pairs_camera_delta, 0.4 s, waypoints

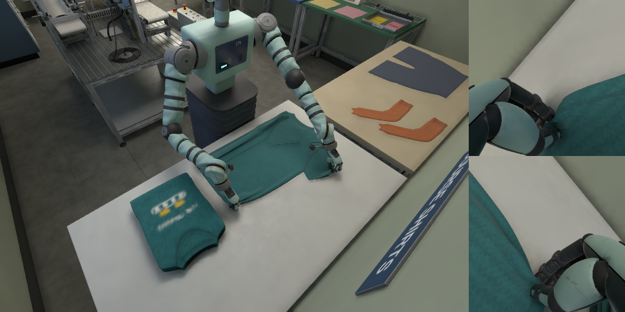R -4 215 998, -1 62 78, 63 61 -48, 0, tips 14 35 103, 19 47 105, 3 47 105. L 477 66 1121, 5 68 73, -62 -55 55, 0, tips 13 -38 102, 19 -48 105, 3 -47 104. Base. Camera 928, 0 -62 -78

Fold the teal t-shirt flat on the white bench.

R: position x=+0 y=-1 z=-2 rotation rx=+0.7 ry=-0.3 rz=+0.2 thumb thumb_x=+3 thumb_y=+26 thumb_z=-14 index index_x=-2 index_y=-21 index_z=-10 middle middle_x=+1 middle_y=-11 middle_z=-5 | L: position x=-1 y=-7 z=-7 rotation rx=+0.7 ry=-0.3 rz=+0.3 thumb thumb_x=+4 thumb_y=-25 thumb_z=-14 index index_x=-3 index_y=+20 index_z=-9 middle middle_x=+1 middle_y=+8 middle_z=-4
